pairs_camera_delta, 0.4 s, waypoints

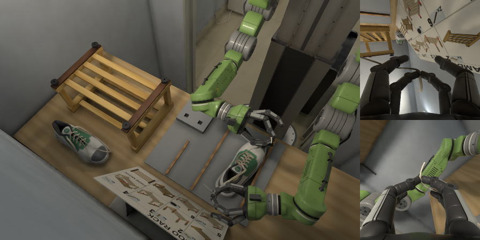R 284 48 786, 82 45 -35, -35 88 31, 0, tips 18 -3 143, 18 8 143, -18 31 147, -18 -38 147. L 106 243 779, -95 3 31, -17 79 -59, 53, tips 18 38 147, 18 -31 147, -18 -6 143, -18 6 143. Base. Camera 1024, -4 -49 -87

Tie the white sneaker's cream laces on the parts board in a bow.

R: position x=+4 y=-9 z=+25 rotation rx=-23.1 ry=-12.2 rz=+9.2 thumb thumb_x=+0 thumb_y=+7 thumb_z=-4 index index_x=+0 index_y=-12 index_z=-6 middle middle_x=+0 middle_y=+1 middle_z=+0 ring ring_x=+0 ring_y=+0 ring_z=+1 | L: position x=+13 y=-28 z=-1 rotation rx=+20.8 ry=-2.7 rz=+6.4 grip=-1 thumb thumb_x=+0 thumb_y=+0 thumb_z=+0 index index_x=+0 index_y=+0 index_z=+0 middle middle_x=+0 middle_y=+10 middle_z=-5 ring ring_x=+0 ring_y=-10 ring_z=-5 | base forward=+0 left=+0 turn_left=+0.0
